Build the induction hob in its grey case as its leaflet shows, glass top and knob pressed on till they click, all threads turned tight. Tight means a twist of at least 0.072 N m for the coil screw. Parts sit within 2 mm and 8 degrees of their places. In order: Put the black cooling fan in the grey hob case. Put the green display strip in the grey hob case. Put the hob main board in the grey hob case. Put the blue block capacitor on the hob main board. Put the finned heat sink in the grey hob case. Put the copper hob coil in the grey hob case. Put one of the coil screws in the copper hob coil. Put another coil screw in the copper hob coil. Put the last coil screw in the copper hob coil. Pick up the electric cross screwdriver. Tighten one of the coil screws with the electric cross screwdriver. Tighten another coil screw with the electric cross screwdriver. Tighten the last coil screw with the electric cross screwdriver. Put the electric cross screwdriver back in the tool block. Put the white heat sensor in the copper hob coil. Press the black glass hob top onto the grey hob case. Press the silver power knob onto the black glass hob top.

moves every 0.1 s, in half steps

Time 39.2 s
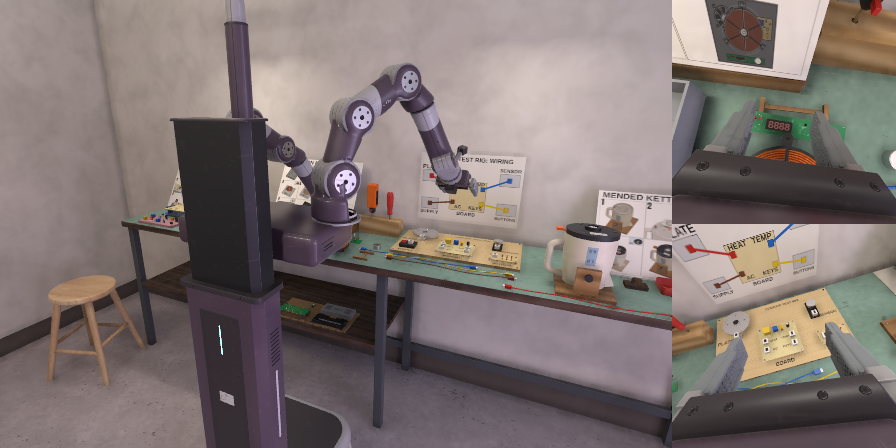C517 R602575577548553570583500444094e537489518 L500629657533573559587502450066e448539585

L499500507
hold
hold
L500516500499500498486
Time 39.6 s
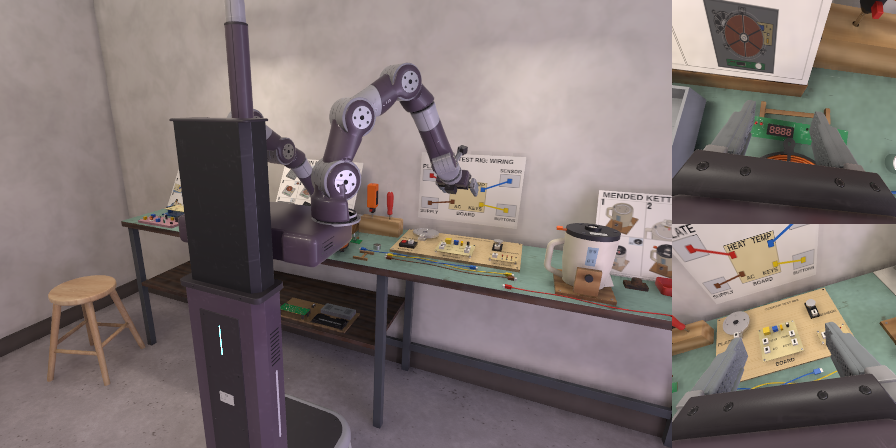C517 R602575577548553570583500444094e537489518 L500629658533573560586502450066e447540585

L501534502
L500542500497500499500
L500540500
L499532498
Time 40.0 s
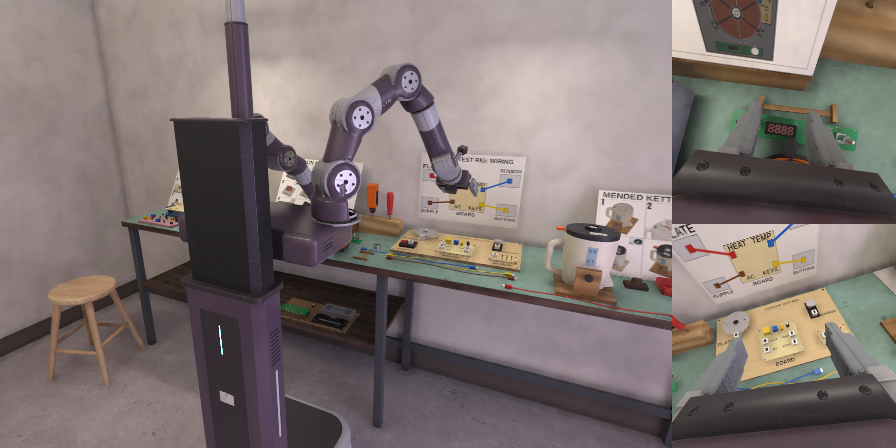C517 R602575577548553570583500444094e537489518 L501637659534574559586501450052e448547586

L497524499
L497512499
hold
hold
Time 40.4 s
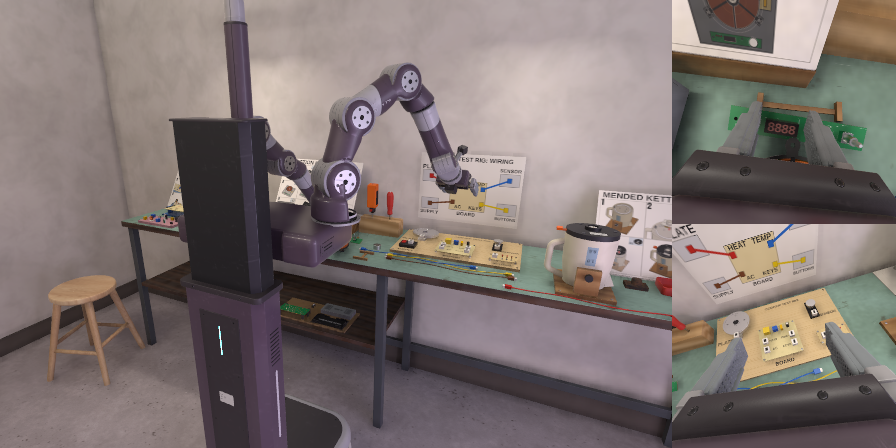C517 R602575577548553570583500444094e537489518 L501640659534573559586501450052e448550586

L497508499497500499460
L497508499497500499460
L497508499497500499461
hold
hold
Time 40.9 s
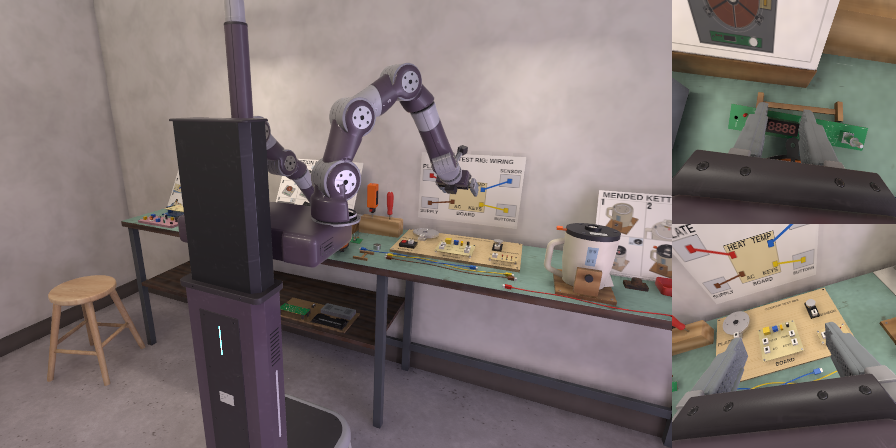C517 R602575577548553570583500444094e537489518 L501640659533573559586501450039e449550586

hold
hold
Le495512498
Re497500499 Le491520491
hold
